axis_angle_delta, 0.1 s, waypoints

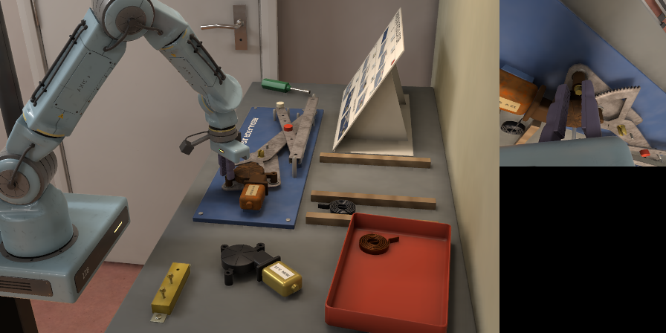R 426 249 53, 0 0 -100, -76 66 0, 17. Base. Camera 769 -1007 727, -19 87 -46, 98 20 -4

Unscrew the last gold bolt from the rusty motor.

position: 0.1 0.3 0.0; rotation: -0.01 -0.01 -1.00 26.0; gripper: 1.2
base: 0.0 0.0 0.0
